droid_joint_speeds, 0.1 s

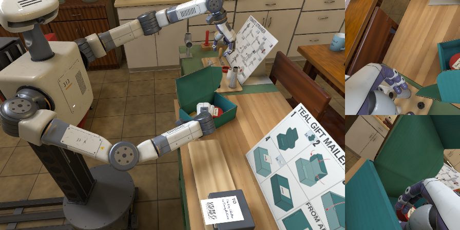R joints 63 5 -60 50 110 -57 -75, 632 128 44, 7 46 -89, -7 89 45, 15, tips 15 32 125, 24 63 125, 6 63 125, -10 40 66, -22 39 60. L joints 104 33 -82 44 84 -88 -8, 700 347 276, -25 18 -95, -92 26 29, 40, tips 14 -19 124, 23 -74 125, 6 -74 125, -10 -40 66, -22 -39 60. Torso joints 636. Base. Camera 622 -670 763, -12 74 -66, 99 13 -4

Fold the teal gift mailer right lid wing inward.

[0.00, -0.01, 0.00, -0.02, 0.01, -0.01, -0.01, 0.65, 0.000, 0.000, 0.000, 0.000, 0.000, 0.000, 0.000, 0.000, 0.000, 0.000, 0.000, 0.000, 0.000, 0.000, 0.000, -0.20, 0.26, 0.19, 0.07, 0.14, 0.23, 0.41, 0.58, 0.000, 0.000, 0.000, 0.000, 0.000, 0.000, 0.000, 0.000, 0.000, 0.000, 0.000, 0.000, 0.000, 0.000, 0.000, 0.000, 0.000, 0.000, 0.00]
